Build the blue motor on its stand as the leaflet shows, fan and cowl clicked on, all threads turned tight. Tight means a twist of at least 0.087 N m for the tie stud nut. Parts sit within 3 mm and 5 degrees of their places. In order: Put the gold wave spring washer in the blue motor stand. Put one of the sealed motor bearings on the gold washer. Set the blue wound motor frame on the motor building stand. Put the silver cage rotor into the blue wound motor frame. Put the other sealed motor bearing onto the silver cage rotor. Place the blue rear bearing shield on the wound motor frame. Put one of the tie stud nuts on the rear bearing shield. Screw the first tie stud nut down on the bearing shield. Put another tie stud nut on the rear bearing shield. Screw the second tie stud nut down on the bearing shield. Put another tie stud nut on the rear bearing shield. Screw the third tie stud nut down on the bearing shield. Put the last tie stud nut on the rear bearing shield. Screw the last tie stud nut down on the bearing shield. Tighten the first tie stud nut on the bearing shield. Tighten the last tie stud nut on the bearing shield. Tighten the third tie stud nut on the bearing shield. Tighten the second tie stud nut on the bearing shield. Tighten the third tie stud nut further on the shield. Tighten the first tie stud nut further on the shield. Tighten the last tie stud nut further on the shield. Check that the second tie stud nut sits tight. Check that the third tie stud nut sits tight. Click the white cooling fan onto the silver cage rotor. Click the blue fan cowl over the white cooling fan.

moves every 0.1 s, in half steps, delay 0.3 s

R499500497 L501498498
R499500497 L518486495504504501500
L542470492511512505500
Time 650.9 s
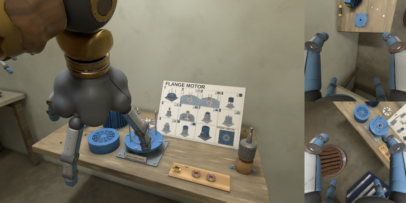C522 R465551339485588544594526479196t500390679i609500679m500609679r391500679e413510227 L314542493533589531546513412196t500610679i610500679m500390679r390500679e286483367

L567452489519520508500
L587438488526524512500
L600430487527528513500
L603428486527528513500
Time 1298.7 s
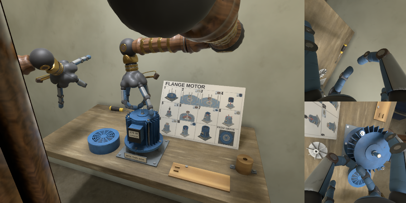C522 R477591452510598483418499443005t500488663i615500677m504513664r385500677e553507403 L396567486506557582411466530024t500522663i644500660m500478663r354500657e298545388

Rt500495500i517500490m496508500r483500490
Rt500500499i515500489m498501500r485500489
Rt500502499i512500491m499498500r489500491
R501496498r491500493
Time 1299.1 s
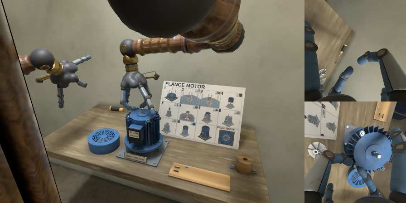C522 R477592452510598483418499443025t500477664i631500669m502522663r369500669e553508402 L396567486506557582411466530024t500522663i644500660m500478663r354500657e298545388

Ri505500496r495500496
R502496497
R501496496
hold
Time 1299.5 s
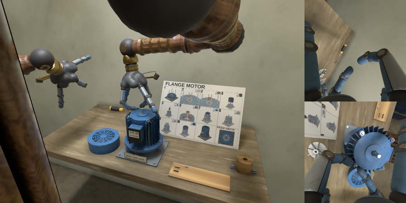C522 R477592452510598483418499443023t500479663i645500658m500521663r356500659e553508403 L396567486506557582411466530024t500522663i644500660m500478663r354500657e298545388

hold
hold
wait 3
R501498498501472503500t500503500m500497500
R502498497501446506500t500504498i500500499m500493496r501500501
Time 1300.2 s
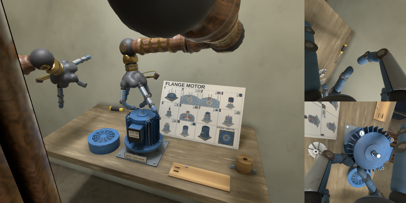C522 R477591452510598483418499443023t500479663i645500659m500521663r355500658e553507403 L396567486506557582411466530024t500522663i644500660m500478663r354500657e298545388

R501498496501438506500t500502500i501500499m500498500r499500500e501486503
R501498496501442506500t500504498i501500499m500494497r501500501
R499496497502464504500t500508495i499500501m500488492r506500505
Rt500500501i504500496m500501501r500500499
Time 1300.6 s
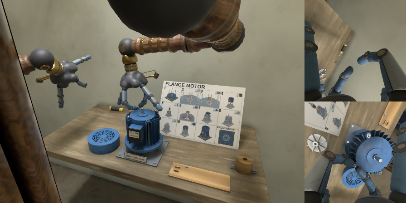C522 R477591452512598486435497424016t500482662i643500660m500517661r355500658e554507402 L396567486506557582411466530024t500522663i644500660m500478663r354500657e298545388

Rr495500496
Rr495500496
Rt500501501m500500502r494500495
R502500497t500505500i504500497m500496501
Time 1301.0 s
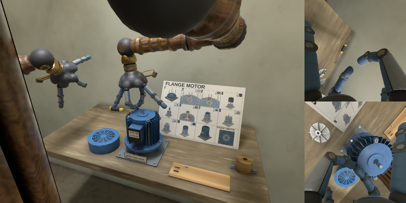C522 R477591452513599489453496412007t500485661i642500661m500512659r361500663e554505402 L396567486506557582411466530024t500522663i644500660m500478663r354500657e298545388

R502502497t500505500
Rt500505500m500495500
Rt500505500m500495500
Rt500500499m500499499
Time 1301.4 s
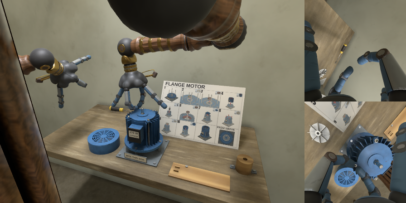C522 R477591452513599489453496412009t500486663i644500660m500514663r355500659e554505402 L396567486506557582411466530024t500522663i644500660m500478663r354500657e298545388

Rt500502498i498500501m500496496r501500500
Rt500502497i494500505m500495495r503500503
R501500498500502500500t500503498i492500506r505500504
Ri493500505m500495497r503500503
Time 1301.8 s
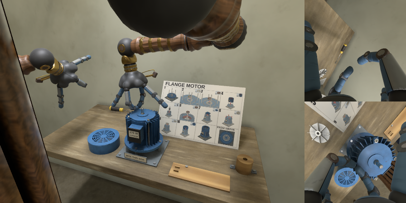C522 R477591452513599489453496412004t500489663i646500658m500512663r355500658e555505402 L396567486506557582411466530024t500522663i644500660m500478663r354500657e298545388

R501500498500502500500t500504497i492500506m500494496r504500503
Ri493500505m500493495r507500505
Rt500505497i493500505m499492495r508500506
Ri492500505m499491494r507500505
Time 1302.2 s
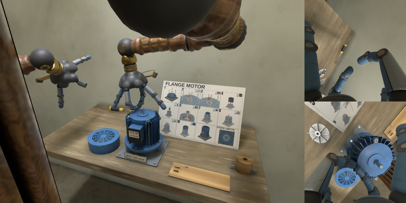C522 R477591452512599489452496412004t500489662i637500664m500512662r361500663e554505402 L396567486506557582411466530024t500522663i644500660m500478663r354500657e298545388

Rt500506496i496500503r503500502
R502500497500502500500i501500500m499490493r499500499
Rt500507495i504500498m499489492
R502500497500502500500i504500497m499488492
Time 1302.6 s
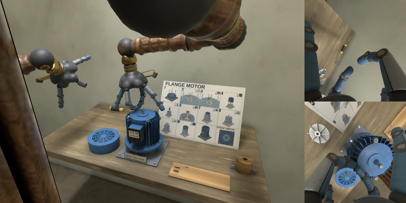C522 R477591452512599489452496412004t500489662i629500670m500512663r369500669e554505402 L396567486506557582411466530024t500522663i644500660m500478663r354500657e298545388

R501500496500504500500t500508494m499487491
Rm499487490
R502500497500502500500
R502500497500502500500t500509493m499485489r501500500
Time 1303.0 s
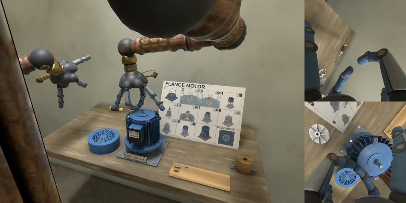C522 R477591452512599488451496413004t500489663i632500669m500512663r367500668e554505402 L396567486506557582411466530024t500522663i644500660m500478663r354500657e298545388

Rt500510492i499500501m499485488
R502500497500504500500m499484487r501500501
hold
Rt500511491i498500501m499483486r502500501
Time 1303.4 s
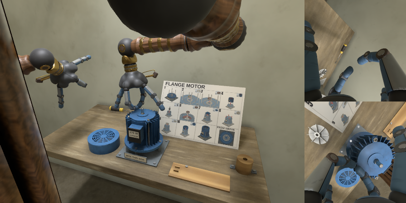C522 R477591452512599488449496414003t500489663i633500667m501512663r368500668e554506402 L396567486506557582411466530024t500522663i644500660m500478663r354500657e298545388

R502502497501502498500t500512490i498500501m499482485
R502502497501504498500
Ri499500501m499480484r501500501
R502502497500504500500t500513489i498500501m498480483
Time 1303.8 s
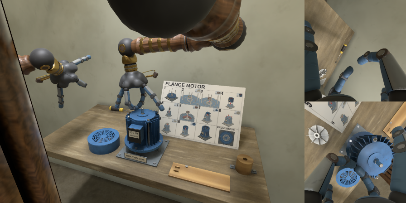C522 R477591452512599488448496415004t500489663i631500669m501512663r370500669e554506402 L396567486506557582411466530024t500522663i644500660m500478663r354500657e298545388

hold
Rt500514488i498500501m498479481r502500501
R502502497500502500500
R502502497500504500500t500515487i498500501m498477480r502500501
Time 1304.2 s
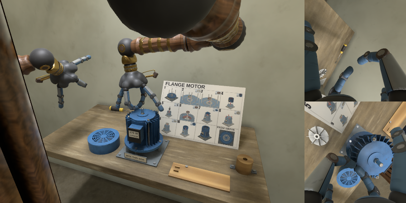C522 R477591452512598488446496416004t500489663i629500670m501512663r371500670e554506402 L396567486506557582411466530024t500522663i644500660m500478663r354500657e298545388

hold
R502502497500504500500t500516486i498500501m498476478r502500501
hold
Ri498500501m498475477r503500501
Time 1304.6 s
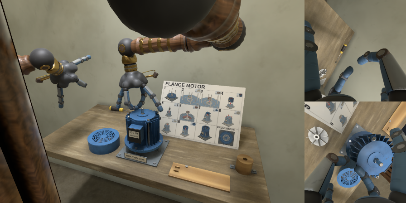C522 R477591452512598487445496417004t500489663i627500671m501512663r373500671e554506402 L396567486506557582411466530024t500522663i644500660m500478663r354500657e298545388

R502502497501504498500t500517485i498500502m498474476r502500501
hold
R502502497500504500500t500518484i498500501m498473475r501500501
hold
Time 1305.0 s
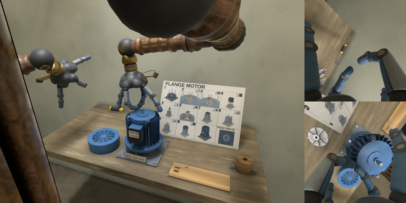C522 R477591452512598487443496418004t500489663i625500672m501512663r376500672e554506402 L396567486506557582411466530024t500522663i644500660m500478663r354500657e298545388

Rt500519483i498500501m498472473r502500501
hold
Rt500519482i498500501m498471472r503500501
Rt500520482m498470471r502500501
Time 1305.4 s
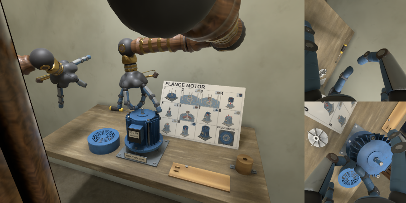C522 R477591452512598487442496419004t500489663i623500673m501512663r376500673e554506402 L396567486506557582411466530024t500522663i644500660m500478663r354500657e298545388

Rt500520481i498500501m498470470r502500501
hold
R502502497500504500500t500521480i498500501m498469469r502500501
R502502497501508498500i498500501m498468468
R502502497501510498500t500522479i497500501m498468467r502500501
R502502497500510500500
R502502497500510500500t500523478i498500501m498467465r502500501
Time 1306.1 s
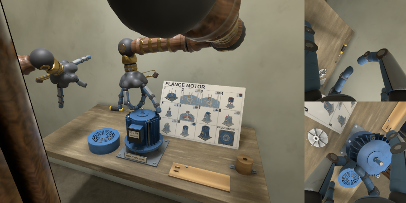C522 R477591452512598487441496419003t500489663i620500675m501512663r380500675e554506402 L396567486506557582411466530024t500522663i644500660m500478663r354500657e298545388

R502502497499508497500e491496506
R502502497499508497500
R502502497500510500500i499500501r502500501
R502502497500510500500
